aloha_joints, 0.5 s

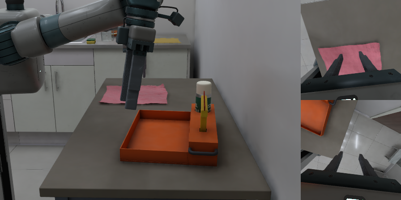R joints 107 7 79 89 64 93 76, 410 -671 256, -17 -7 -98, 7 -100 5, 64. L joints 85 60 -82 115 89 -94 -45, 538 345 71, 0 0 -100, 99 -15 0, 64. Torso joints 658. Base. Camera 344 -1472 504, 14 95 -30, 99 -14 0
[1.486, 1.054, -1.433, 1.999, 1.552, -1.646, -0.782, 0.50, 1.872, 0.119, 1.386, 1.558, 1.111, 1.623, 1.334, 0.50, 0.658, 0.000, 0.000, 0.000]

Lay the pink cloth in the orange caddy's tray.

[1.490, 1.054, -1.432, 1.999, 1.556, -1.650, -0.782, 0.50, 1.802, 0.027, 1.210, 1.695, 0.729, 1.587, 1.144, 0.50, 0.656, 0.000, 0.000, 0.000]
